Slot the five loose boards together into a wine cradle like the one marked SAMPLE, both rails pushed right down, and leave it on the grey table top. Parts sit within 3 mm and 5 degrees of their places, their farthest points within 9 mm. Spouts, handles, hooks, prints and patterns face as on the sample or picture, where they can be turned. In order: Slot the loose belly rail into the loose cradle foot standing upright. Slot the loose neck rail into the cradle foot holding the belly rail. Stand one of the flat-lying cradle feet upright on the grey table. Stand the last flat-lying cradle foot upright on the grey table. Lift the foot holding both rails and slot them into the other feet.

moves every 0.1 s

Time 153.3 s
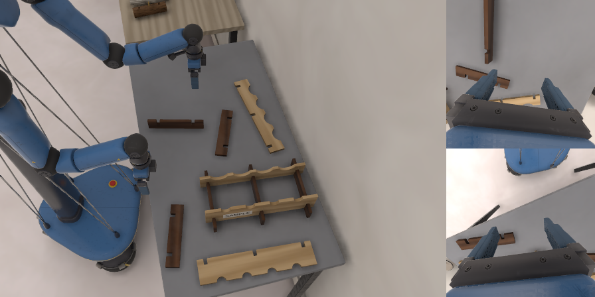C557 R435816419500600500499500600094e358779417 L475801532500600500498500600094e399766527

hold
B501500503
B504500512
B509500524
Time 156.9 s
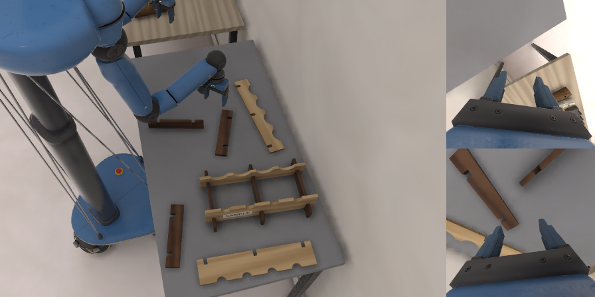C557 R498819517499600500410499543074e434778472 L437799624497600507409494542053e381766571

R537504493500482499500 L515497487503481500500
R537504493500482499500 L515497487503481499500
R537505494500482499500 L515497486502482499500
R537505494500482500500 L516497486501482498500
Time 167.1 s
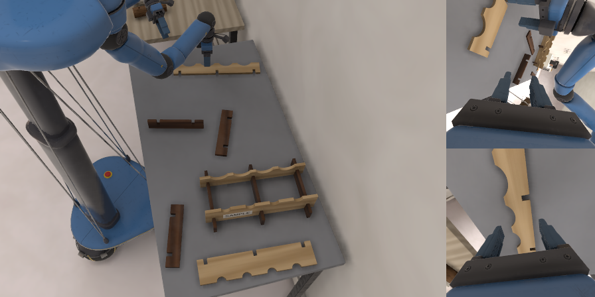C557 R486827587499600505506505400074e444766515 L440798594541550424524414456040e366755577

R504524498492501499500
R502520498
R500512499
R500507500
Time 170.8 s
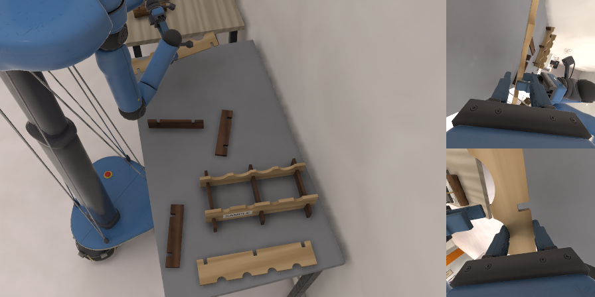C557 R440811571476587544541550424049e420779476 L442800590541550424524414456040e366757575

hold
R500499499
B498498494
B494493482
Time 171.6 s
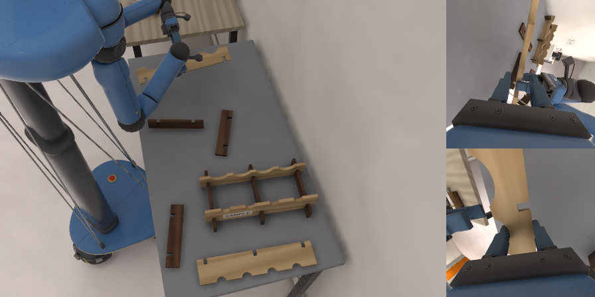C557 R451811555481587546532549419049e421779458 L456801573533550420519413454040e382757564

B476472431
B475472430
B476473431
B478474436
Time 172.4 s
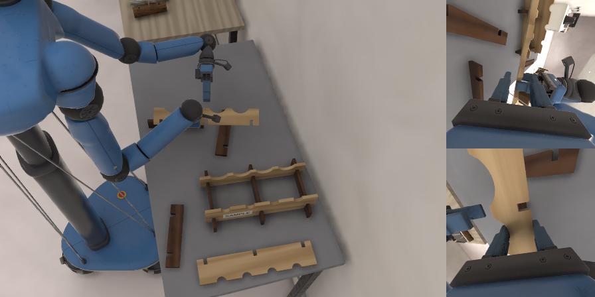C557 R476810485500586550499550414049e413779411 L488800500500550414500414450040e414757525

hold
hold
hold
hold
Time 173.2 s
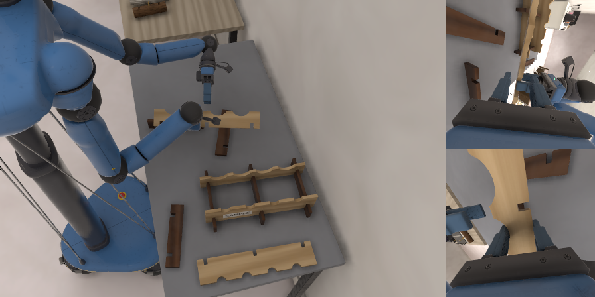C557 R477810484501587550498550413049e413779410 L488801499499550413500413450040e414757524

hold
hold
L500507486500500500489
L500514472
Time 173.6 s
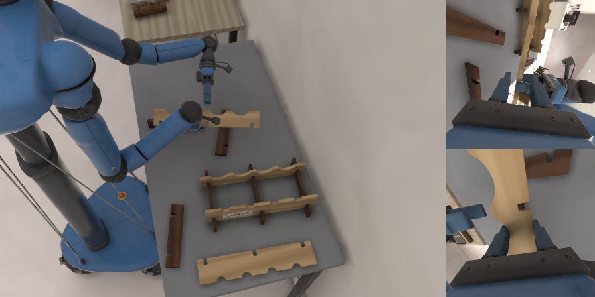C557 R476811485501587550498550413049e413779411 L488802498499550413500413450040e414757523

L499514472499501500500
L499510480
L500505490500500500500
hold
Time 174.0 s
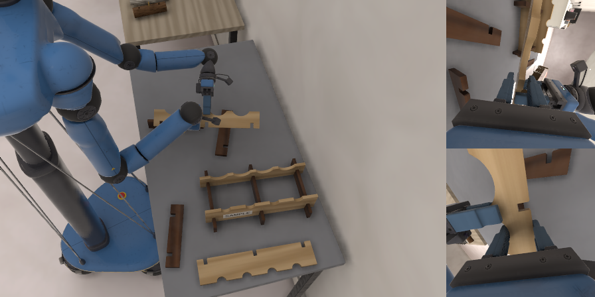C557 R477810484501587550498550413049e413779410 L488807488498549413499413451029e414758519

L499500501
L499500501500500500470
hold
hold
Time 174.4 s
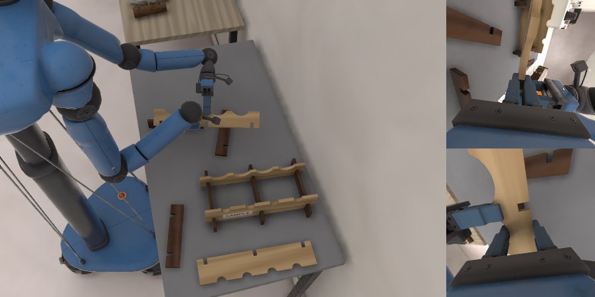C557 R477811485501587550498550413049e413779411 L488807489498549413499413451012e414758519

hold
R499499500500500500512
hold
hold
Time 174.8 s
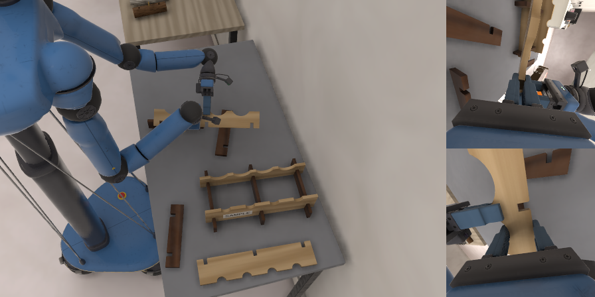C557 R476811485500587549498549413049e413779411 L488807489498549413500413451012e414758519

hold
R500500499
hold
R500497498501500500533
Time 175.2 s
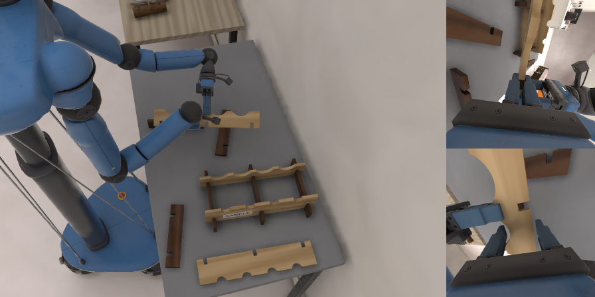C557 R477810484501587550498550413061e413779411 L488807489499550413499413450012e414758519

R500483489500501500500
R501470477499503500500 L498499500
R506473470498509500500 L492499501503505500500
R510484467497516500500 L484500502507511499500
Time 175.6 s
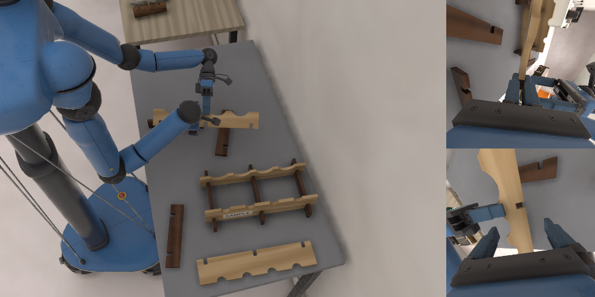C557 R478801476504587549493549413094e412780409 L486807489496551414498414449012e414759518

R512493468497518501500 L481500503510514499500
R512499470497518501500 L479501504510514498500
R513501472497519501500 L480501505510514496500
R512502472496519501500 L480502505511512494500
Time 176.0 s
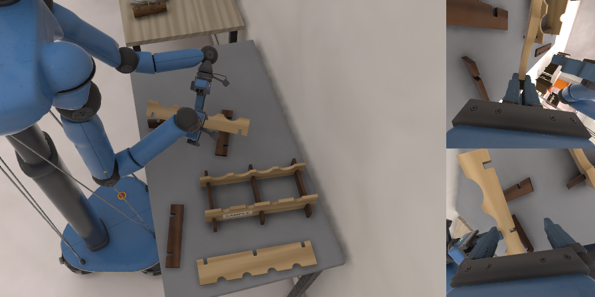C557 R483800462516589542467545417094e408779408 L478808491481565426482424438012e411761516

R512501472496519501500 L482502504511509491500
R511501472497518501500 L484502503510506488500
R511501471497518502500 L486501503509505487500
R511502471497519502500 L486501504510506487500
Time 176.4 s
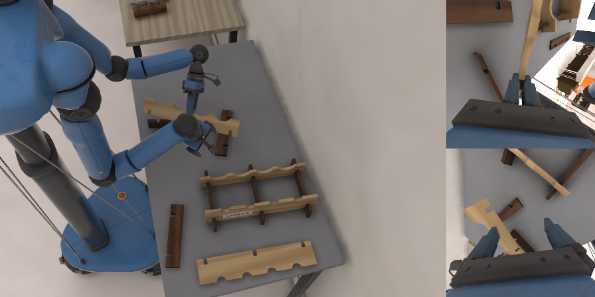C557 R488800450524592532444540427094e406779407 L471809493486579440463440429012e401768512

R511502472497519502500 L486501504510508488500
R511502472497518502500 L486500504510509489500
R512501472497518502500 L486500504510510489500
R511501471498519503500 L486501504509511490500
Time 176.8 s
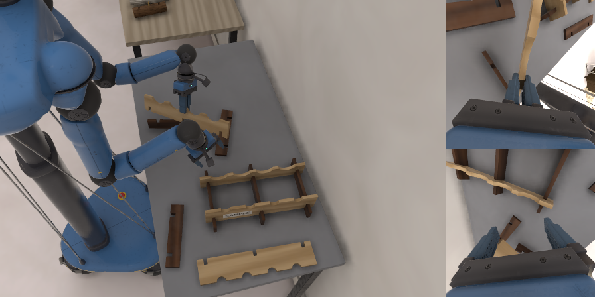C557 R494801437528594521424535445094e406779408 L464809495495589455444460428012e390773508

R510501471498519503500 L486501504509511491500
R510501472498519503500 L486500504510512492500
R510502472498519503500 L486499504510513492500
R510502472498518503500 L486500504510513493500
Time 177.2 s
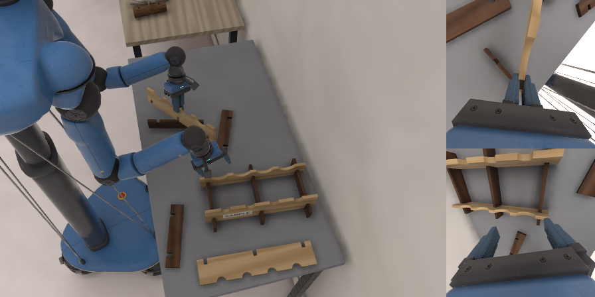C557 R498802424528595510410530469094e410780409 L458810497500595469426479436012e382776506

R510502472499518503500 L485500504509513494500
R510504472499518503500 L485500504509513495500
R510505472499519503500 L484499504509514495500
R510506472499519503500 L484499503509515496500
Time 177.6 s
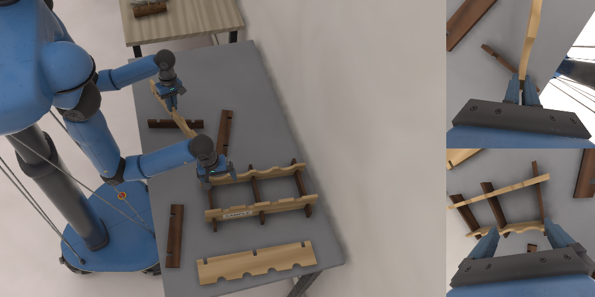C557 R503804412525597502403525496094e415779409 L452810499504599483413495451012e374778504

R509507472500518503500 L484499504509515497500
R509508473500518503500 L483499504508515497500
R509510473500519503500 L481499504507516498500
R510510472500519503500 L481499503506516498500
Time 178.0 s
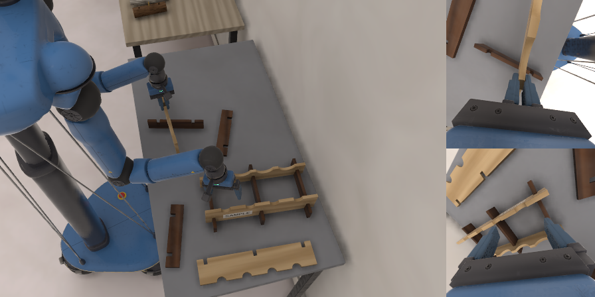C557 R507808399520598495405520523094e421779408 L444810500506600495404504473012e365779503

R509509473501518503500 L480501503505516499500
R509509473501518503500 L480504503504516501500
R509510473501518503500 L484512502502512504500
R509510474501518503500 L490519501501507506500
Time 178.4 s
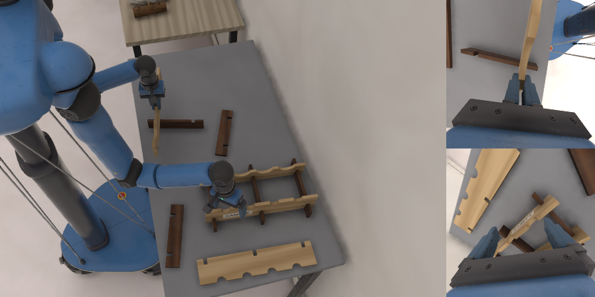C557 R511812387513599493414515550094e428778406 L436813502504600500400504496012e358780503

R508508477501516502500 L496517500
R507507481501514502500 L499510500500501502500
R505505486501510501500 L499504500
R503502491501506500500 L500501500
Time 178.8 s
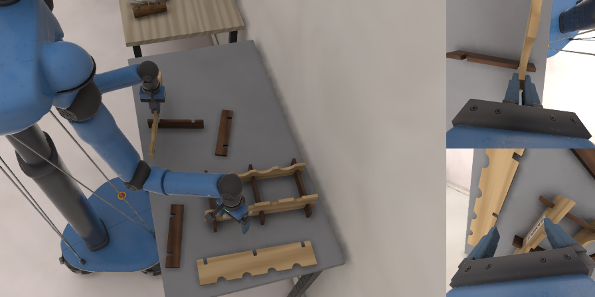C557 R514816379508599492426511567094e434776403 L435818502499600500400499499012e357780503

R501501495500503500500
hold
hold
hold
hold
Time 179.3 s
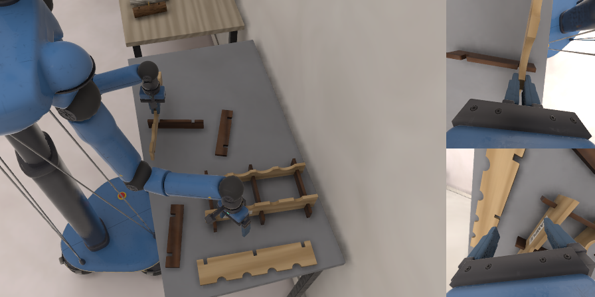C557 R514816377508599492428511569094e435776402 L435818502499600500400499499012e357780503

hold
hold
L500499499
hold
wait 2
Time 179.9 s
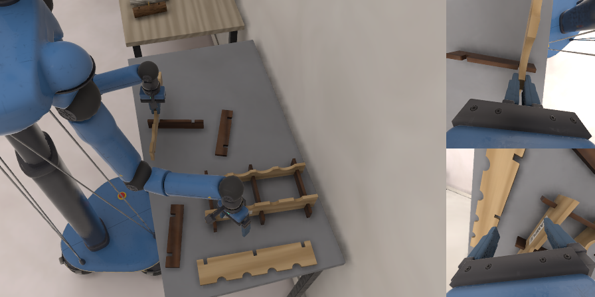C557 R514816377508599492428511569094e435776402 L435818502500600500400500499012e358780503

R503503491501506501500 L500503499
R506506482502512502500 L501507498
R508507478502515502500 L500508498
R508508477502515501500 L500508499
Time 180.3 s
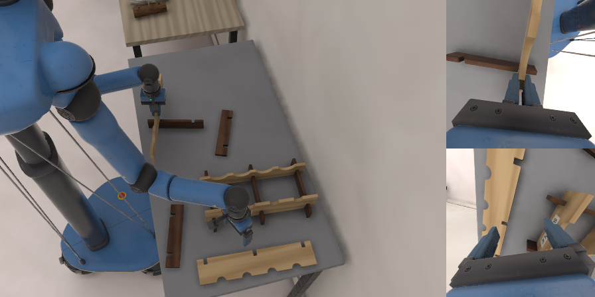C557 R517819370504600494441508581094e439774399 L435822501500600500400500499012e357780503

R508508477502515501500 L500509500500499499500
R508508478502516501500 L500510500
R508508478503516501500 L499513500
R509509478503516501500 L500515500
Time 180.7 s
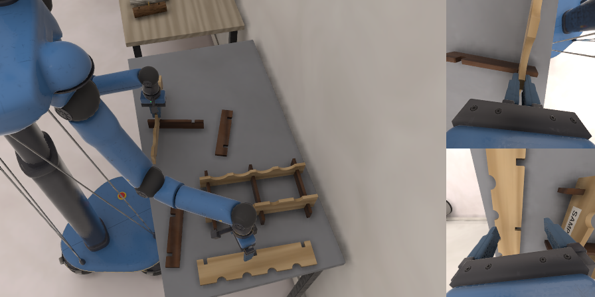C557 R520823360502600498463503593094e446771394 L435825501501600501400501498012e356779503

R510511478502516501500 L500517499
R510514479502515501500 L500518499
R507520485502510501500 L500518500
R504523492501505500500 L499519500
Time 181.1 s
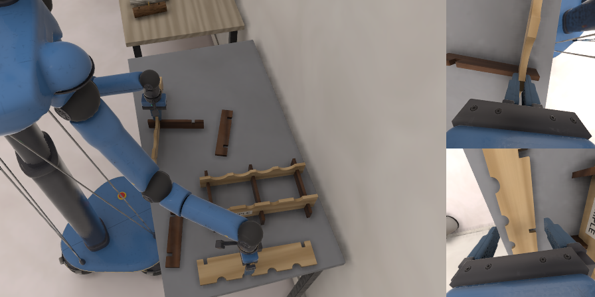C557 R523830352500600501481499598094e452766388 L435829501500600501400500498012e356779503

R502519498500502500500 L499521500
R501512501 L499518500
R501507501 L499515500
R501504500 L499513500
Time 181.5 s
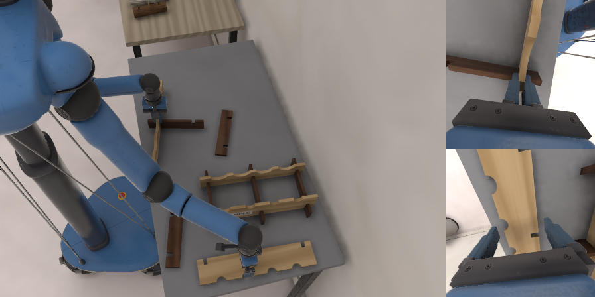C557 R524835352500600501482499598094e453766387 L435833501500600500400500498012e355779503

hold
hold
hold
hold
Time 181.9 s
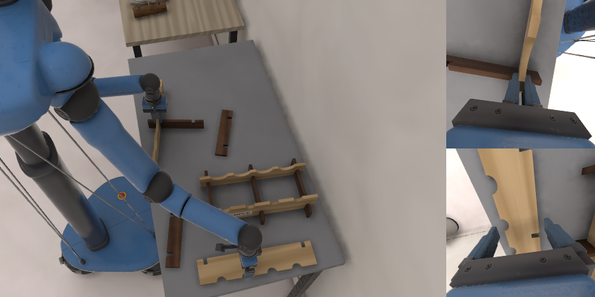C557 R524835351500600501482499598094e454766387 L435833501501600500400501498012e356779503

hold
hold
R502501501
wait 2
R502500501
hold
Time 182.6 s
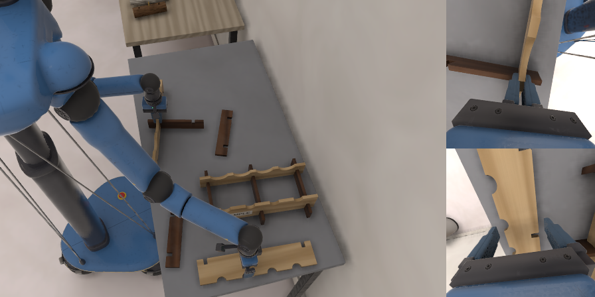C557 R524836352500600501482499598094e454766387 L435833501501600500400501498012e356779503

hold
L499508500
L499505500
L499502500
L499501499500501500516
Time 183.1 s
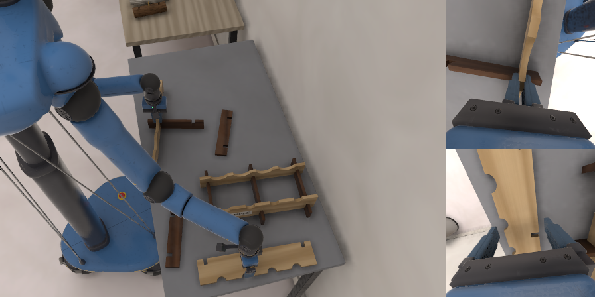C557 R524836352500600500482499598094e454766387 L435833501500600500400500498012e355780503

hold
hold
hold
R500502500 L500497501500500500512
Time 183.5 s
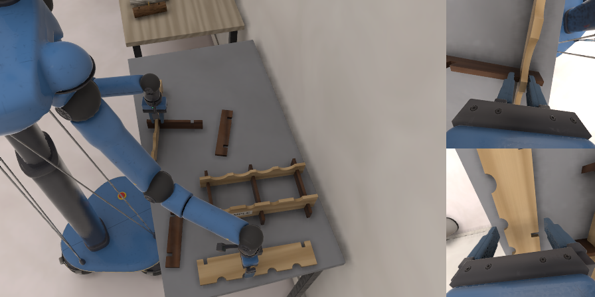C557 R524836352500600500482499598094e454766387 L435833501501600500400501499028e355780503

R500511501 L502480501
R500520501 L505463500500500497500
R500522500 L514463499500502491500
R500518500500500500472 L523470499500504485500
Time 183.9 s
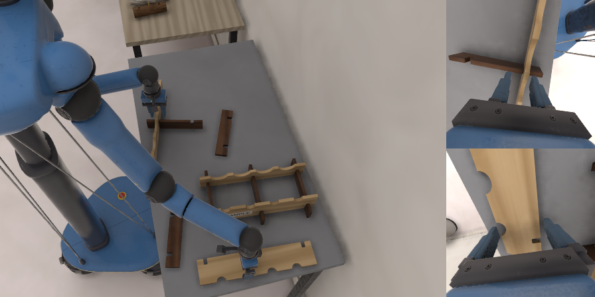C557 R524843352500600501482499598094e455765386 L438821501507600500400507500040e356780503

R500511500 L528478499500505482500
R500504500 L527484499499505482500
L524488499499504484500
L520490500499504487500
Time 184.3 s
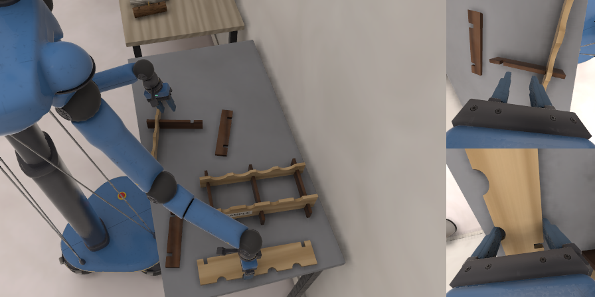C557 R524846352500600500482499598081e456764386 L450813500532595498406532507040e354779503

L515493500499503490500
L510495499499501493500
L505498499
L501500500500500499500
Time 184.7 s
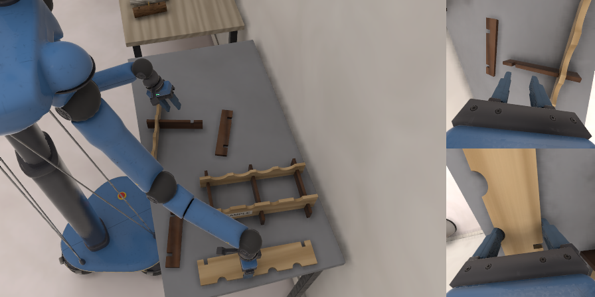C557 R524846352500600500482499598081e456764386 L455811500542591496410542509040e353779503

L500500500
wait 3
R499500500
hold
R499499499
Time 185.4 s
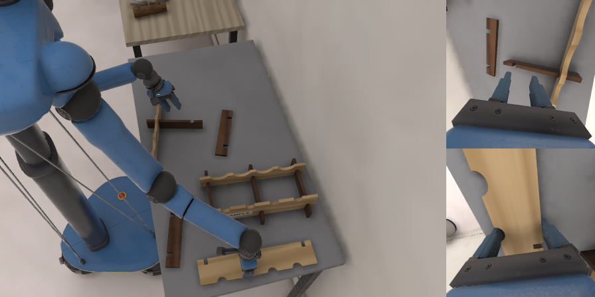C557 R524846352500600500482499598081e456764386 L455811500542591496410542509040e353779503

hold
R499499500
hold
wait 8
R500479500 L510496500500502494500
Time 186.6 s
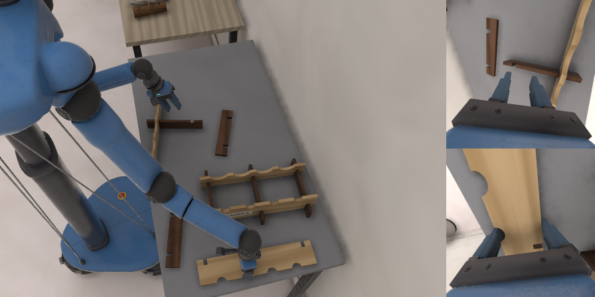C557 R524846352500600501482499598081e456764386 L455811500542591496410542509040e353779503

R500459500 L520493499499504488500
R501448500 L525491498498504486500
R500447503500501499500 L526490498497504485500
R501452513499505499500 L527489498497504485500
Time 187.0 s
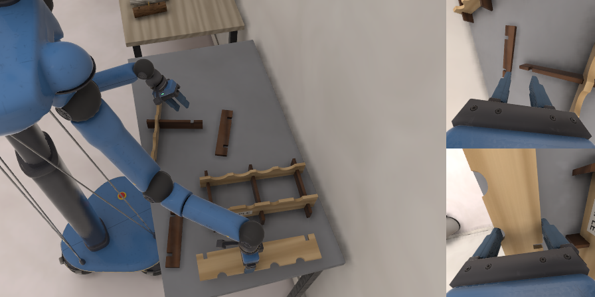C557 R524829352500600500482500598081e453766388 L464808499556582491419557513040e353779503

R502461526498509500500 L527489498497504484500
R504474539496513500500 L527490498497504484500
R506487548496516499500 L526490498497504485500
R506495552496518499500 L524489498497504486500
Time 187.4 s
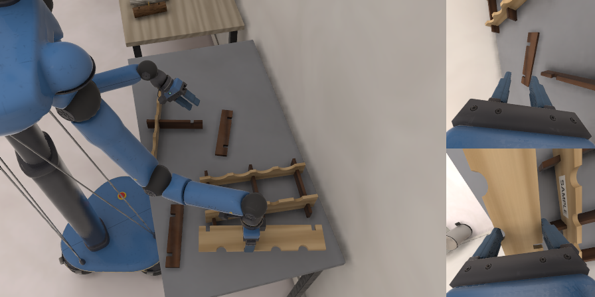C557 R526814368499600495502505600081e451769396 L477803498575564483437577514040e355779503

R505497552496518500500 L521490498497503487500
R504498552496517500500 L516493498498503490500
R504499551496517500500 L511494499498502493500
R505499551496517501500 L506496499499501496500
